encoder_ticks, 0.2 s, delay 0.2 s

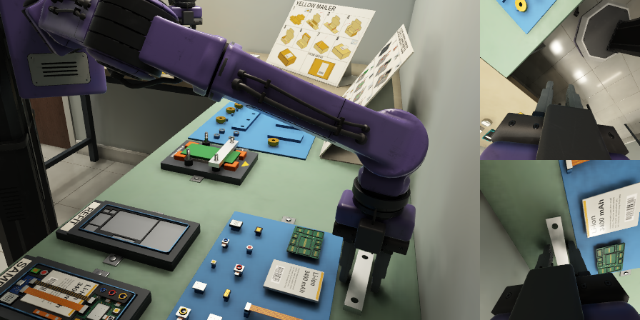R joints 116 76 35 59 88 82 -94, 439 -676 9, 0 0 -100, -72 69 0, 33. L joints 160 38 26 130 -33 -69 -20, 380 200 156, 0 0 -100, -100 -2 0, 28. Torso joints 698. Base. Camera 116 -1015 411, 31 83 -46, 94 -34 4
3370,2908,2452,2715,3054,2978,980,33,3873,2478,2342,3532,1678,1266,1826,28,698,0,0,2048

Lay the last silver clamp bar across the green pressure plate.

3368,2907,2452,2714,3056,2978,978,0,3873,2478,2342,3532,1678,1266,1826,28,698,0,0,2048
